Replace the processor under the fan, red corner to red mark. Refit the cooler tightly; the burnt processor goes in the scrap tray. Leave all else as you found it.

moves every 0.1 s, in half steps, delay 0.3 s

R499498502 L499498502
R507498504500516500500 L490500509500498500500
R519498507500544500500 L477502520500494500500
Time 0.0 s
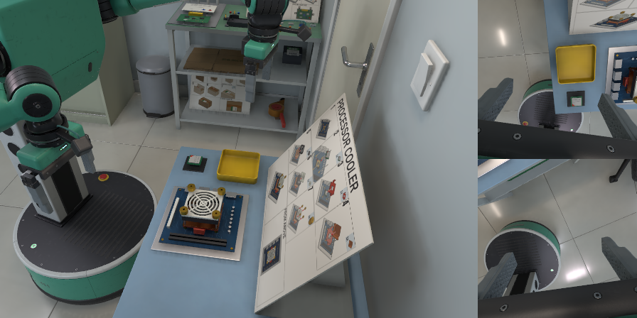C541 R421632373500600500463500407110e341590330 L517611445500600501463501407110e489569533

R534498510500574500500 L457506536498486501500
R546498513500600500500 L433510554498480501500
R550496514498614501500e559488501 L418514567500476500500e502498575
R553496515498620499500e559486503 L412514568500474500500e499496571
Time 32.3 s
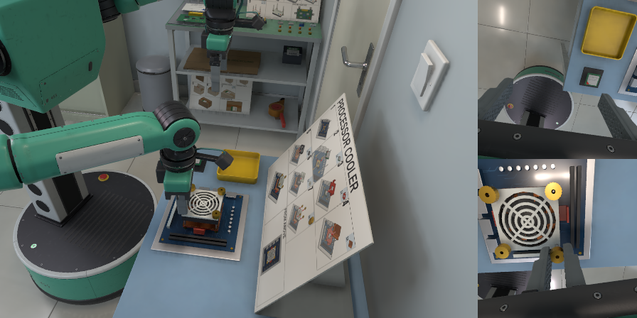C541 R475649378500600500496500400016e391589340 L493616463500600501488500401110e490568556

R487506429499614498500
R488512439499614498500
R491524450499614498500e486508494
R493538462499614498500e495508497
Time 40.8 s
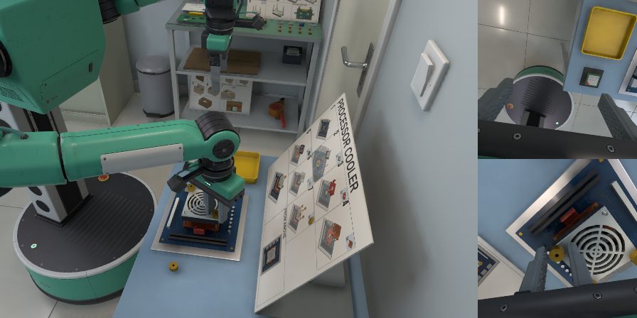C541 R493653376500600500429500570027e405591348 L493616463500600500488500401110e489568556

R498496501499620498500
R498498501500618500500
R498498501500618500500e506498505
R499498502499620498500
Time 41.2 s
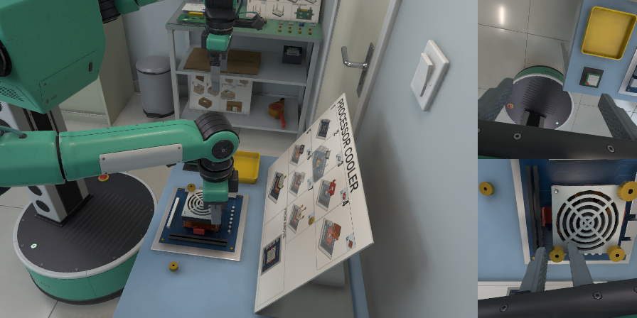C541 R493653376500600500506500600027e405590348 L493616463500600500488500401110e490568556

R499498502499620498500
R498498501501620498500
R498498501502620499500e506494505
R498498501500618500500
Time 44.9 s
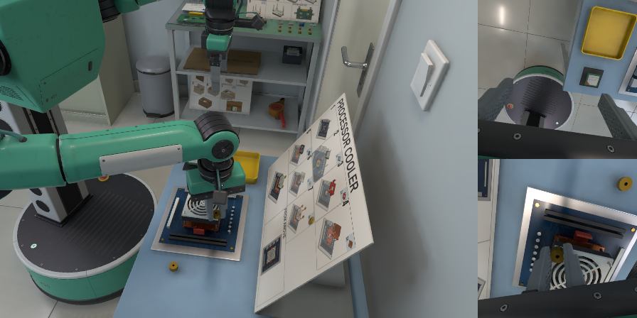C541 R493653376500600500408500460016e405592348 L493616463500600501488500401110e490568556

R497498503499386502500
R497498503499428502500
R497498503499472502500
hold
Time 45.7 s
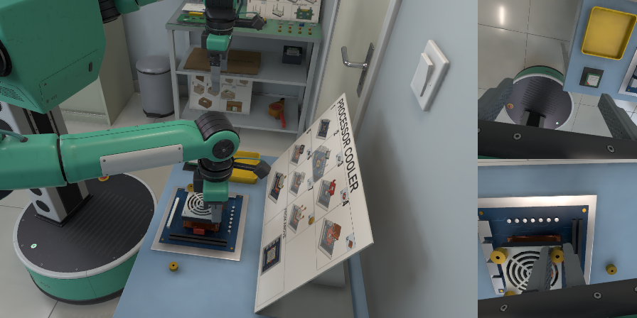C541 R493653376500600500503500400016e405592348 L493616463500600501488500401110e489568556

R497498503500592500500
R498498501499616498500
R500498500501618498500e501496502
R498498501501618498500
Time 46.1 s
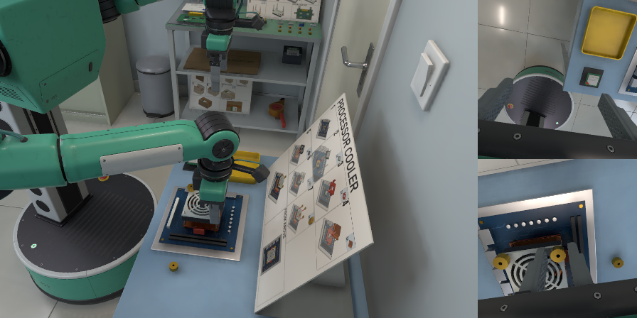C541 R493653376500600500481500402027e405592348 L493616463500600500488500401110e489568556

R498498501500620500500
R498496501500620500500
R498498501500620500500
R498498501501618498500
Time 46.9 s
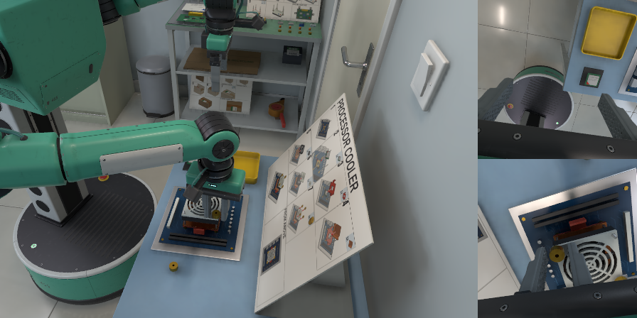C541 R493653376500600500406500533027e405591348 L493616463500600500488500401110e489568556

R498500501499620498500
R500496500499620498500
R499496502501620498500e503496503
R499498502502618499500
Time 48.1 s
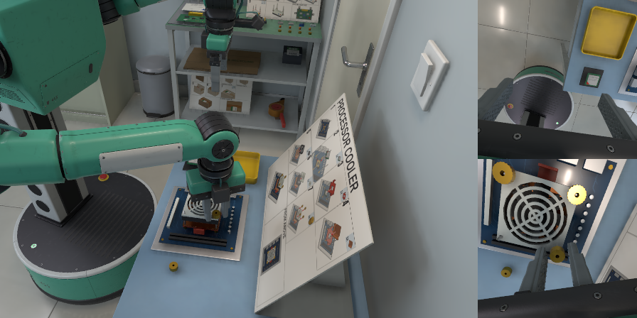C541 R493653376500600500598500522027e405589348 L493616463500600500488500401110e489568556

R498498501500612500500
R498498501500572500500
R498498501500528500500
hold
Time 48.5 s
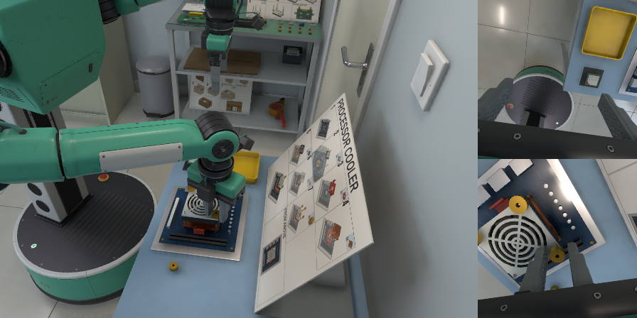C541 R493653376500600500581500441027e405588349 L493616463500600501488500401110e489568556

hold
R498498501500452500482
R498498501500404500500e505502503
R498498501498382501500
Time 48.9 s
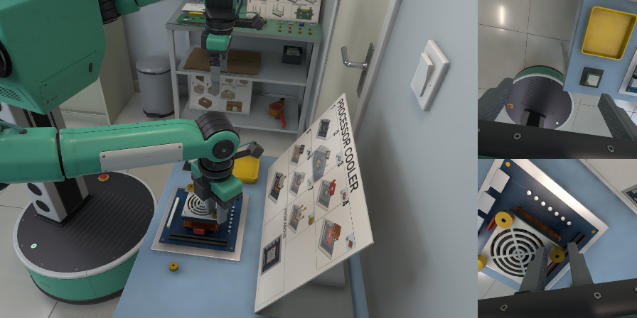C541 R493653376500600500566500425027e405588349 L493616463500600500488500401110e489568556

R498498501498382501500
R498498501498380501500
R498498501500382500500
R498498501500380500500
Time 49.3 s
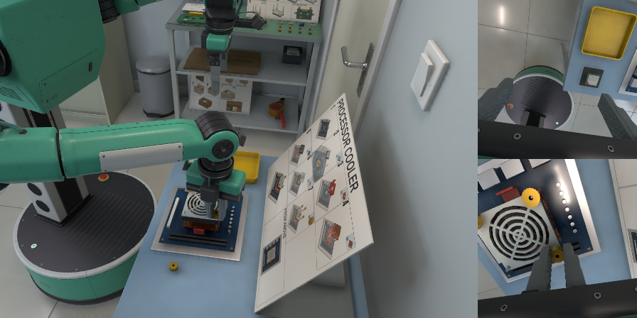C541 R493653376500600500598500480016e405588349 L493616463500600500488500401110e489567556

R498498501498380501500e507502504
R498498501498380501500
R499498502499380502500
R499498502499380502500
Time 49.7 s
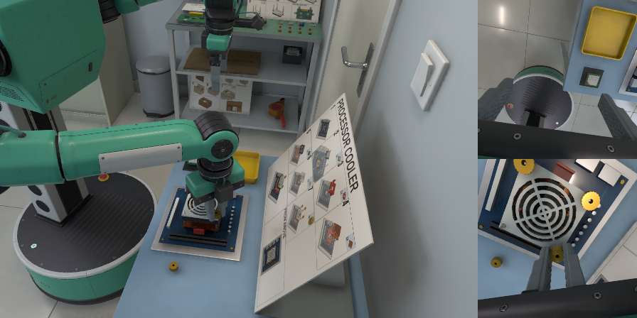C541 R493653376501600500579499561016e405590348 L493616463500600500488500401110e489568556

R499498502498382501500
R499498502500380500500
R499498502498382501500e503500503
R499498502498382501500
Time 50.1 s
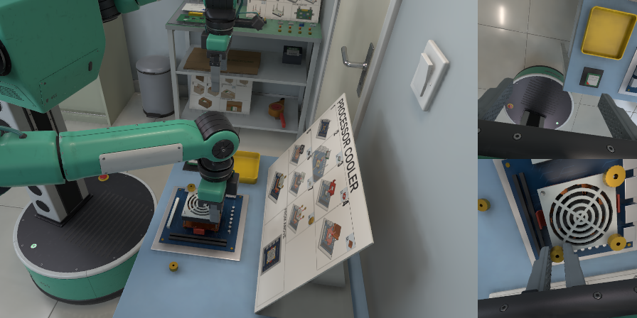C541 R493653376500600500505500600016e405590348 L493616463500600500488500401110e490567556

R499498502498380501500
R499498502498380501500
R499498502499382502500
R499498502499380502500
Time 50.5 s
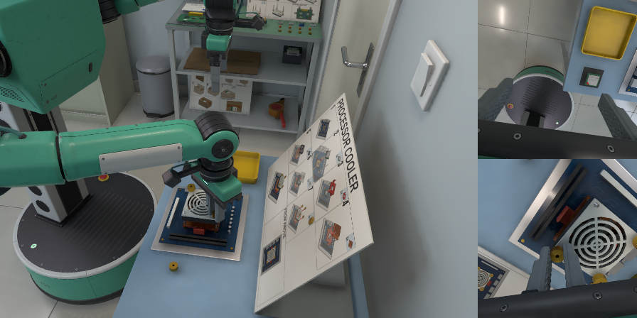C541 R493653376500600500428500570016e405590348 L493616463500600500488500401110e489568556

R499498502501380502500e503498503
R499498502501380502500
R499498502501382502500
R499498502498382501500
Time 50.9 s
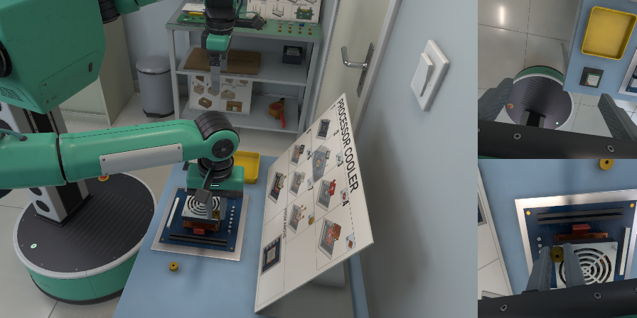C541 R493653376500600500400500490016e405591348 L493616463500600500488500401110e489568556

R499498502498382501500
R499498502499380502500
R499498502499388502500
R499498502498428501500
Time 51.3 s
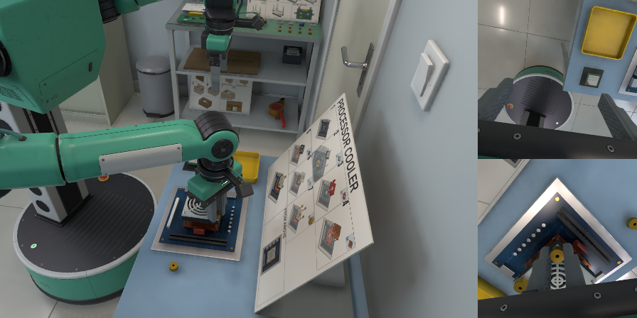C541 R493653376501600500442500419016e405591348 L493616463500600501488500401110e489568556

R499500502500472500500
hold
hold
R499500502500548500511
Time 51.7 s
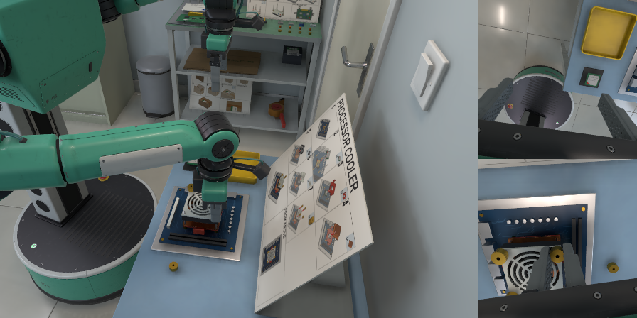C541 R493653376500600500502500400016e405592348 L493616463500600501488500401110e489568556

R499500502500596500500e506496505
R498498501499618498500
R498496501499620498500
R496498501502618499500
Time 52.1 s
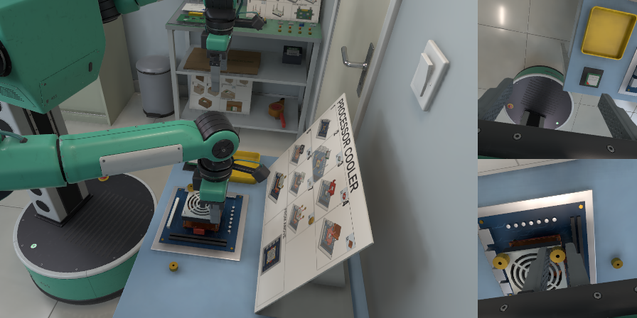C541 R493653376500600500481500402027e405592348 L493616463500600500488500401110e489568556

R498498501502620499500
R498498501501620498500
R499498502499620498500e503492503
R498498501499620498500
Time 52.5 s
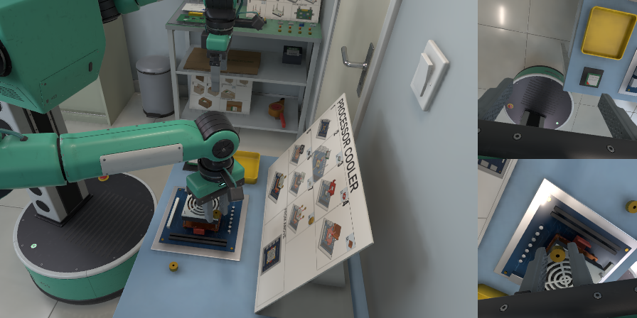C541 R493653376500600500413500450027e405591348 L493616464500600500488500401110e489568556

R498496501500618500500
R498496501501618498500
R499496502501620498500
R498498501499618498500
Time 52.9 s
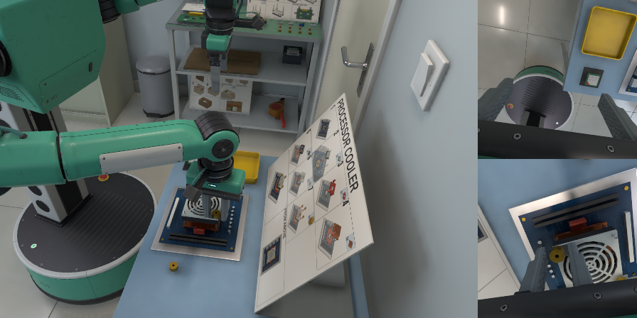C541 R493653376500600500406500533027e405590348 L493616464500600500488500401110e489568556

R498498501500620500500
R498498501500620500500e506496505
R499498502501620498500
R499498502499618498500
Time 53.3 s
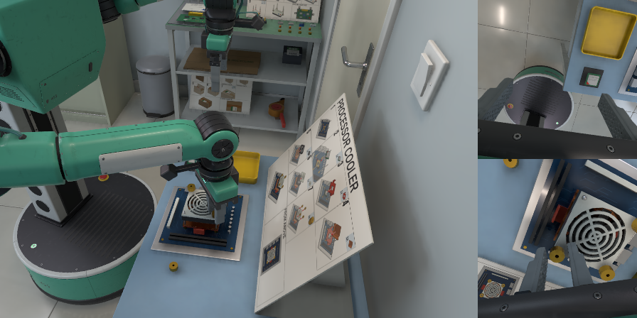C541 R493653376500600500463500593027e405590348 L493616463500600500488500401110e489568556

R498498501500618500500
R498498501500618500500
R498498501501620498500e505496503
R498498501499618498500
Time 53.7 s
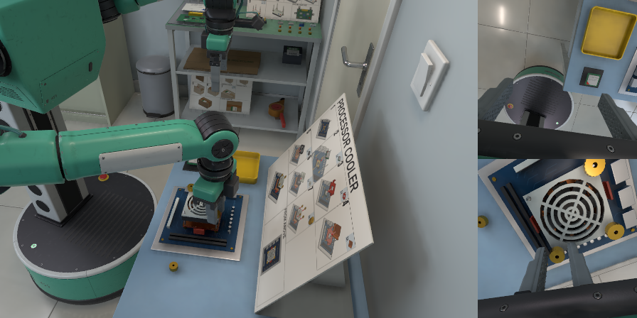C541 R493653376500600500547500588027e405590348 L493616463500600500488500401110e489568556

R498496501499620498500
R499498502500620500500
R499498502502620499500
R499498502501618498500e503494503
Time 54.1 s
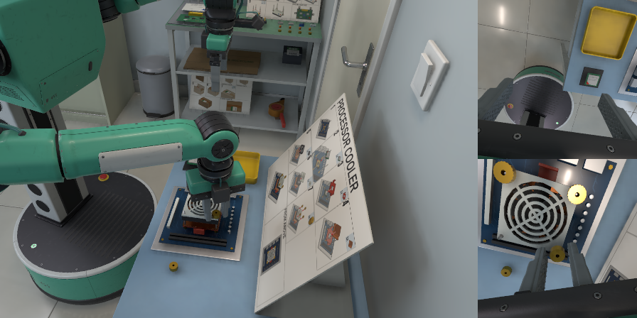C541 R493653376500600500597500522027e405589348 L493616463500600500488500401110e489567556

R498498501499610498500
R498496501500570500500
R498498501500528500500
hold
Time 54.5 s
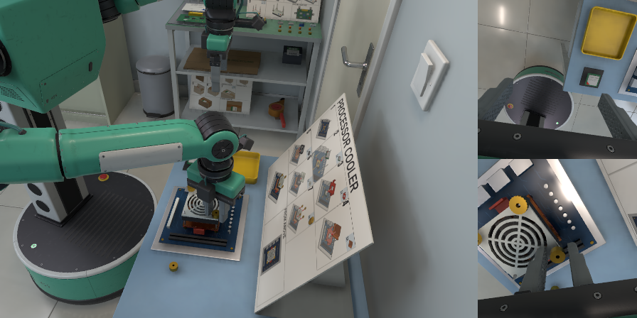C541 R493653376501600500581500441027e405588348 L493616463500600501488500401110e489567556

R498498501
R499496502500490500482
R499496502500452500500
R498498501500408500500
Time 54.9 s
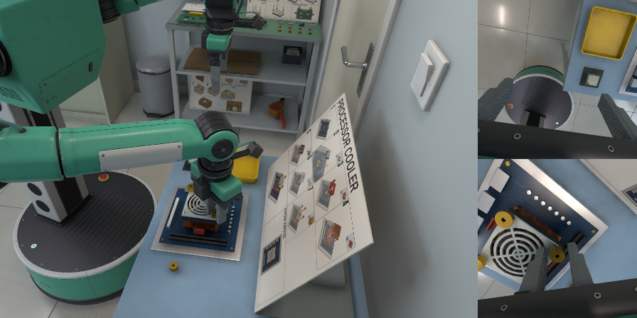C541 R493653376500600500566500425027e405588349 L493616463500600500488500401110e489568556

R498498501501386502500
R498498501499382502500
R498498501498382501500
R498498501500380500500e507500504
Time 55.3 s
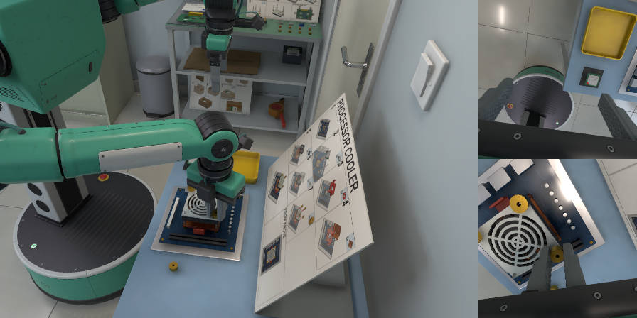C541 R493653376501600500592500460016e405588348 L493616463500600500488500401110e489568556

R498498501500380500500
R498498501498380501500
R498498501498380501500
R499498502498380501500
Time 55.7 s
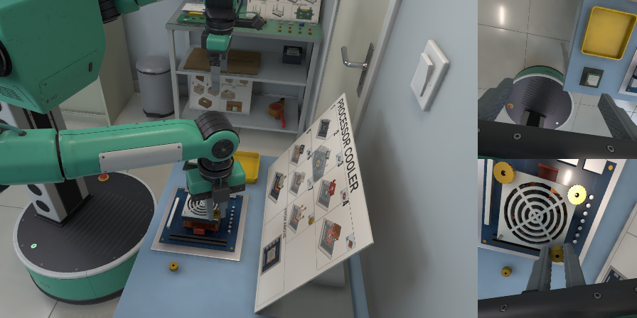C541 R493653376500600500590500543016e405589348 L493616463500600500488500401110e489568556

R499498502498380501500
R498498501499380502500
R498498501499382502500
R498498501498382501500e503500503
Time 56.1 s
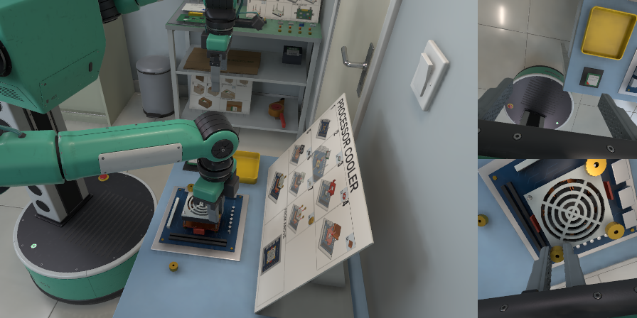C541 R493653376500600500526500597016e405590348 L493616463500600500488500401110e489568556

R498498501498380501500
R498498501498380501500
R499498502498382501500
R499498502498380501500
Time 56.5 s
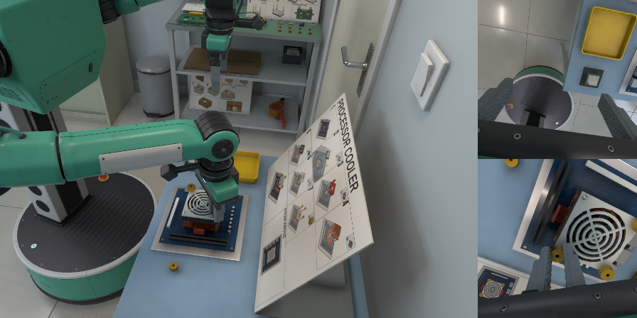C541 R493653376500600500444500583016e405590348 L493616464500600500488500401110e489568556

R499498502499382502500
R499498502499380502500e503500503
R499498502501382502500
R498498501501380502500
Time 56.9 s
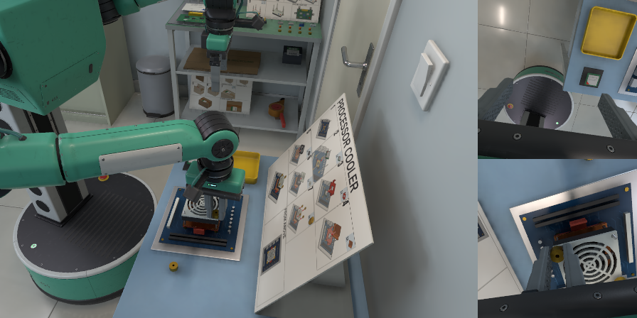C541 R493653376500600500401500511016e405591348 L493616463500600500488500401110e489568556

R498498501499380502500
R499498502498380501500
R499498502498380501500
R499498502498388501500
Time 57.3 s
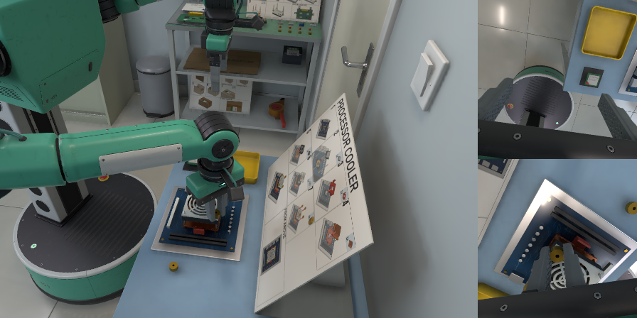C541 R493653376500600500426500432016e405591348 L493616463500600501488500401110e489568556

R499498502498428501500e506496505
R499498502498472501500
hold
hold
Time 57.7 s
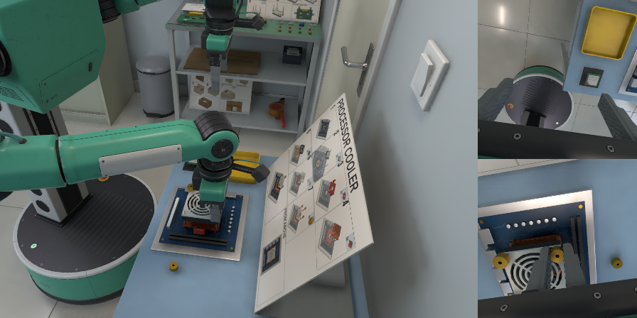C541 R493653376500600500498500400016e405592348 L493616463500600501488500401110e489568556

R499498502500548500511
R499498502500594500500
R498498501500616500500
R498498501499618498500
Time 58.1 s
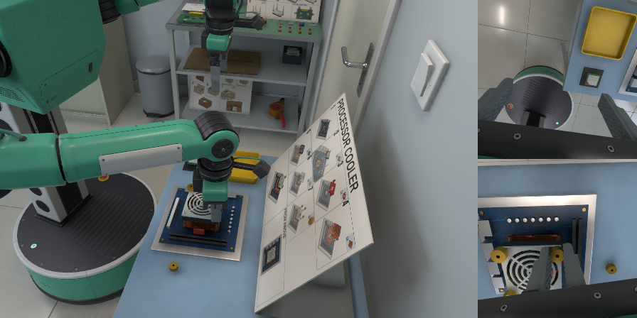C541 R493653376500600500501500400020e405591348 L493616463500600500488500401110e489568556

R498498501499618498500
R498498501501618498500e505498503
R498498501502618499500
R498498501500618500500
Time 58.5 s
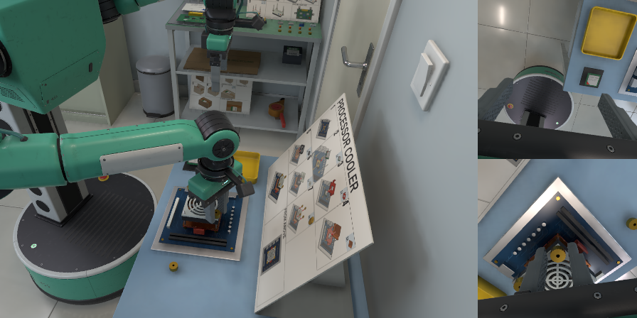C541 R493653376500600500426500432027e405592348 L493616463500600500488500401110e489568556

R496498501500616500500
R498498501499618498500
R498498501499620498500e503492503
R499498502499618498500
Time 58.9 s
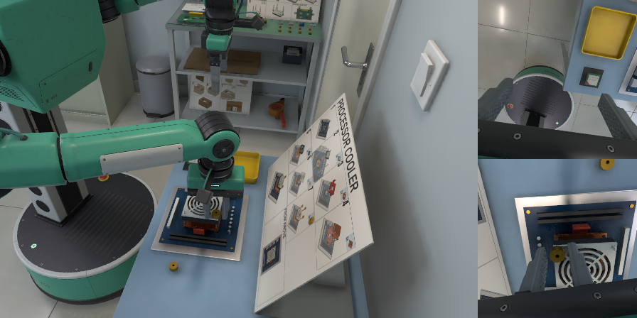C541 R493653376500600500401500510027e405591348 L493616463500600500488500401110e489567556

R499496502499616498500
R499496502501618498500
R498498501501620498500
R498498501500618500500
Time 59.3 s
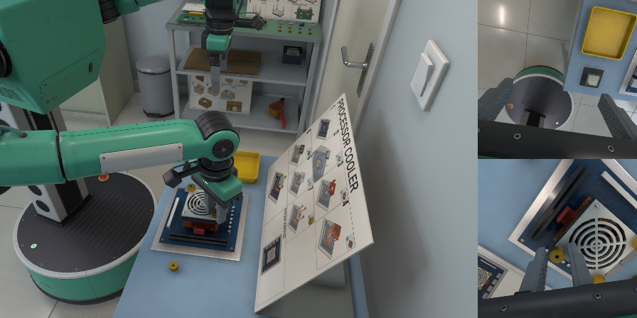C541 R493653376500600500442500581027e405590348 L493616463500600500488500401110e489568556

R498498501500616500500
R498498501499618498500
R498498501499620498500e501494502
R498498501502620499500
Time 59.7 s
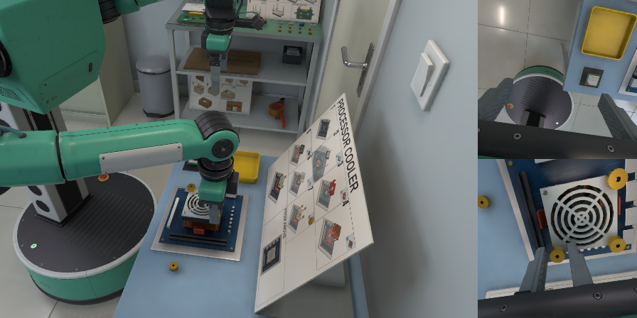C541 R493653376500600500523500597027e405590348 L493616463500600500488500401110e489568556

R499498502502618499500
R499498502500618500500
R498498501499618498500
R498498501499610498500
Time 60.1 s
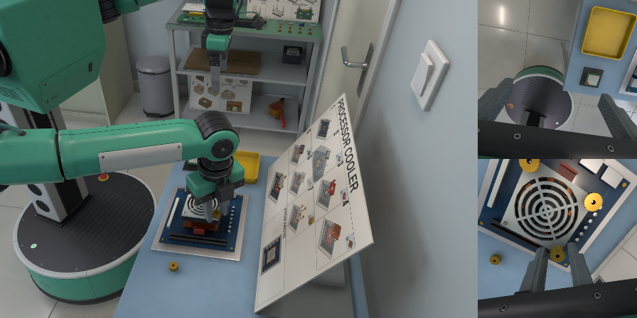C541 R493653376500600501589500546027e405589348 L493616463500600500488500401110e489568556

R498498501500572500500e506496505
hold
R499496502500504500500
hold
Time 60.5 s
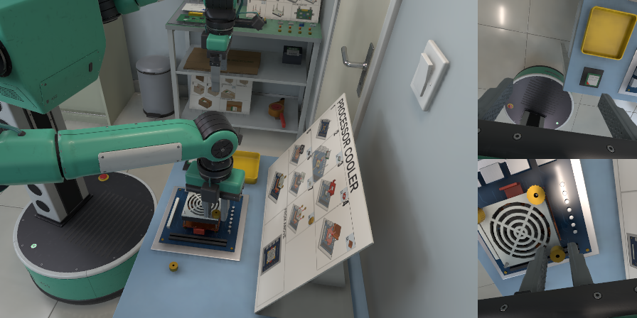C541 R493653376500600500595500469027e405589348 L493616463500600500488500401110e489568556

hold
R498498501500452500482
R498498501498406501500
R498498501498384501500
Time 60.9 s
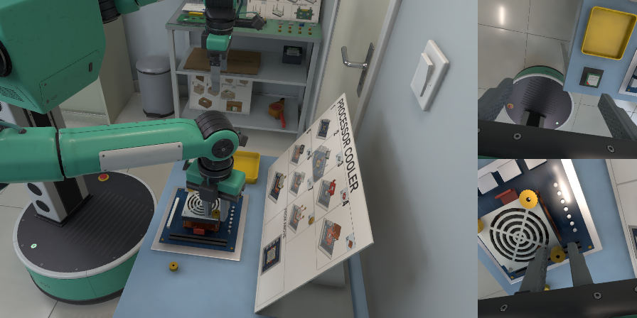C541 R493653376500600500593500464027e405588348 L493616463500600500488500401110e489568556

R498498501499382502500
R498498501501382502500
R498498501501380502500e503500503
R498498501500382500500
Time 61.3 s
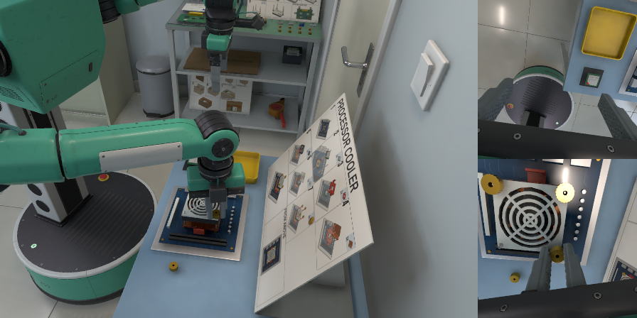C541 R493653376500600500596500527017e405589348 L493616463500600500488500401110e489568556

R498498501498382501500
R498498501498382501500
R499498502498382501500
R499498502499382502500
